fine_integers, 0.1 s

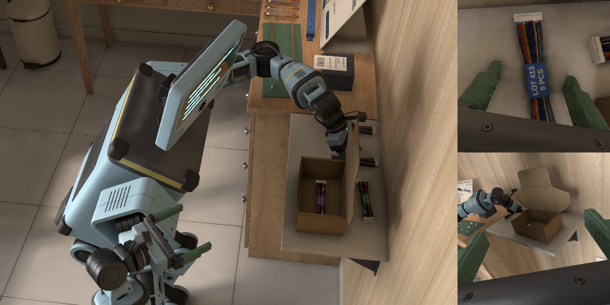R 230 -367 313, 75 65 -7, 65 -76 -6, 110. L 650 167 24, 52 -17 -83, -32 -95 -1, 71. Base. Camera 394 -1141 1417, -7 67 -74, 99 11 1
22981,-36715,31344,-18815,-6402,-17150,11000,65041,16733,2363,28878,-4813,8688,7087,0,0,0

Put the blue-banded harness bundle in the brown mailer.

22964,-36719,31364,-18808,-6403,-17153,11000,65216,16649,1845,28866,-4819,8703,3281,-1,-10,1
